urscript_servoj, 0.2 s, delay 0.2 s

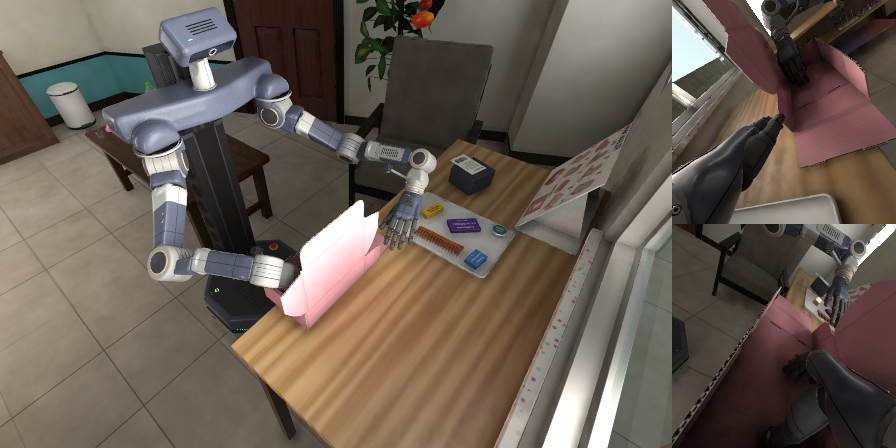R joints 33 64 -59 65 86 -85 -61, 562 -138 797, 0 2 -100, 12 99 2, 85, tips 15 -4 125, 21 96 125, 4 97 125, -12 98 122, -27 96 106. L joints 26 68 -39 41 80 -88 -72, 636 198 819, 3 -13 -99, -27 95 -14, 29, tips 55 -104 74, 27 -143 97, 4 -153 102, -18 -145 98, -40 -122 85. Torso joints 446. Base. Camera 1008 -509 1621, -48 53 -70, 76 66 -2
servoj([0.5776, 1.1102, -1.0296, 1.1274, 1.4951, -1.4798, -1.0684]) # right
rq_move(29) # right
set_thumb([0.015, -0.004, 0.125]) # right
set_index([0.021, 0.096, 0.125]) # right
set_middle([0.004, 0.097, 0.125]) # right
set_ring([-0.012, 0.098, 0.122]) # right
set_little([-0.027, 0.096, 0.106]) # right
servoj([0.4577, 1.1851, -0.6804, 0.7133, 1.3900, -1.5349, -1.2633]) # left
rq_move(177) # left
set_thumb([0.055, -0.104, 0.074]) # left
set_index([0.027, -0.143, 0.097]) # left
set_middle([0.004, -0.153, 0.102]) # left
set_ring([-0.018, -0.145, 0.098]) # left
set_little([-0.040, -0.122, 0.085]) # left
set_torso([0.446])
set_base([0.000, 0.000, 0.0000])

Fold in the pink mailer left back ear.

servoj([0.5760, 1.0992, -1.0369, 1.1127, 1.4833, -1.4738, -1.0838]) # right
rq_move(30) # right
set_thumb([0.015, -0.003, 0.125]) # right
set_index([0.021, 0.097, 0.125]) # right
set_little([-0.028, 0.098, 0.106]) # right
servoj([0.3951, 1.1486, -0.6862, 0.6687, 1.3813, -1.4967, -1.3300]) # left
set_base([0.000, 0.000, 0.0006])
